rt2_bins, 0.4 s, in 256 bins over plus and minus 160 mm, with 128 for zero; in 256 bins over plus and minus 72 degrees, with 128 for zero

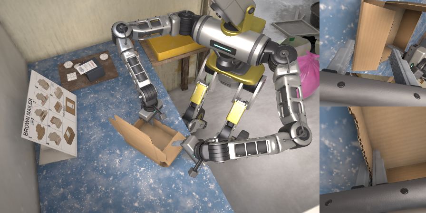R 423 -150 17, 1 0 -100, 100 0 1, 2. L 506 60 101, 1 -70 -71, 0 -71 70, 60. Base. Camera 887 305 975, -46 -40 -79, -60 80 -5

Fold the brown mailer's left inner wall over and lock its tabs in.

0 128 128 128 128 128 128 254 129 107 99 128 128 128 116 128 128 128
